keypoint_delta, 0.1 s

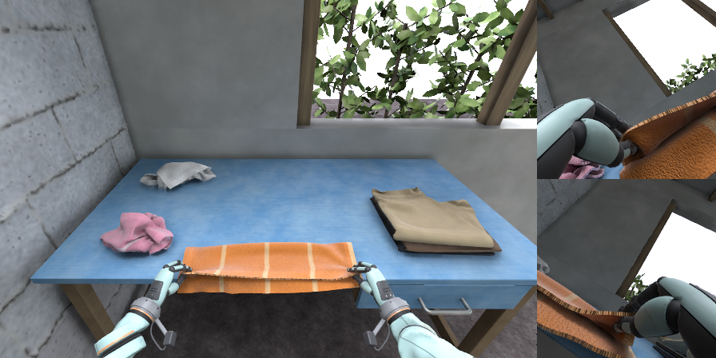R 221 562 444, -37 55 75, 0 -81 59, 0, tips 14 39 105, 19 44 106, 3 41 105. L -215 563 446, 37 54 75, 0 81 -59, 0, tips 10 -39 102, 19 -45 105, 3 -42 104. Base. Head 0 24. Camera 1387, 0 53 85, 100 0 0

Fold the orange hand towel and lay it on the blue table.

R500501500501500500501500500t506540471i495469481m502485491 L499501500t508466475i496526484m502512493 B500500500
